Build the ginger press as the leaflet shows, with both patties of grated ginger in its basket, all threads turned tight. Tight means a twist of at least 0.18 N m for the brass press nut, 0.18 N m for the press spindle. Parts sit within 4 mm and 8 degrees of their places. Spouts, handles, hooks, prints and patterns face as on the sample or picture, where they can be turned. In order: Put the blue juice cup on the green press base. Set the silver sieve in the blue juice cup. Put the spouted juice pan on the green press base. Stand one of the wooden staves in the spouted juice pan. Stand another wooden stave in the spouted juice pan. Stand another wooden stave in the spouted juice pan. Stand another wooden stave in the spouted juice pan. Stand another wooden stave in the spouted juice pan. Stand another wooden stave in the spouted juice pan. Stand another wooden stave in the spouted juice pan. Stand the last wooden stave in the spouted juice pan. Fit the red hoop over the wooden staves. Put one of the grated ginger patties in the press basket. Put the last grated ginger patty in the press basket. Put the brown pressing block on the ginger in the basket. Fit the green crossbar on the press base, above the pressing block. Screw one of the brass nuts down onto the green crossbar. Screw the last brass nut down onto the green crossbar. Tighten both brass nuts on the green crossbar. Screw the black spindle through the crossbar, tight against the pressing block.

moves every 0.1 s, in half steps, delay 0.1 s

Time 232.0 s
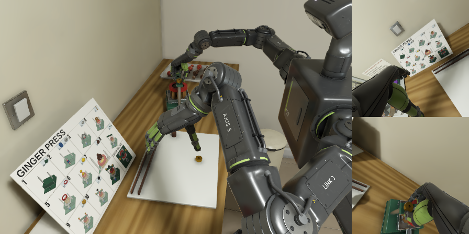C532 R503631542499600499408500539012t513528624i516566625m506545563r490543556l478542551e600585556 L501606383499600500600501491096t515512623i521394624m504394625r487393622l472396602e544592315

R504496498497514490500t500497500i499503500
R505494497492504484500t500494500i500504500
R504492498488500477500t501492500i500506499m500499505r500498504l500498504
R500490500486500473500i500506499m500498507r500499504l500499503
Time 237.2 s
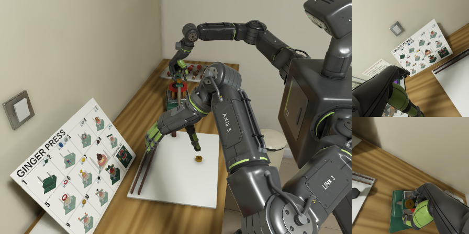C532 R505629542526596487414529543026t515520624i514578626m506544574r490540566l479539560e590580552 L501606383499600500600501491096t515512623i521394624m504394625r487393622l472396602e544592315

R522496509i500495499
R523496502
R523496493i501495500
R524498486i501494500
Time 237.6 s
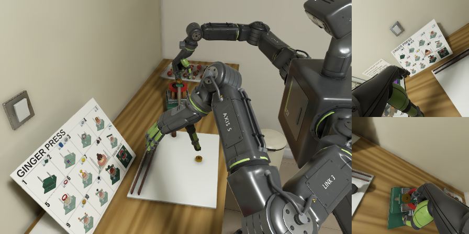C532 R510629544525596487414529543026t515520624i513577625m506544574r490540566l479539560e594581554 L501606383499600500600501491096t515512623i521394624m504394625r487393622l472396602e544592315

R521498480i502494500
R516496474i502493499
R507496470i502494499
R498498465
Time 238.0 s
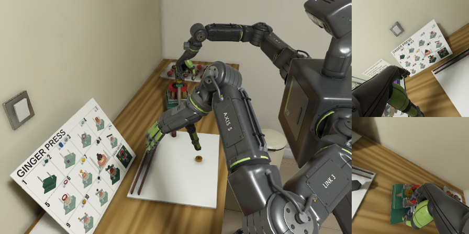C532 R514629541525596487415529544022t515520624i514570624m506543574r490540566l479539560e597582555 L502606384499600500600501491096t515512623i521394624m504394625r487393622l472396602e544592315

R488498468i502500500
R481500476i501503501
R478500489i500504501
R479500497i500504501
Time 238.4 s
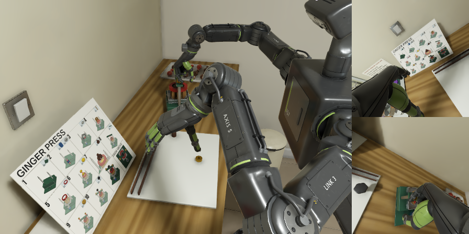C532 R510629535526596487414529543021t515520624i516569625m506544574r490540566l479539560e592581553 L501606383499600500600501492096t515512623i521394624m504394625r487393622l472396602e544592315

R479498504i499505501
R482498509i499504501e483488493
R488498515i498504501
R490496521
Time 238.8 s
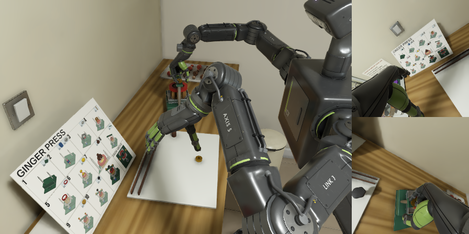C532 R505629537526596487414529542023t515520624i516572626m506544574r490540566l479539560e589579552 L501606383499600500600501491096t515512623i521394624m504394625r487393622l472396602e544592314

R497498524i498504500
R506498526
R515498521i499499499
R519498515
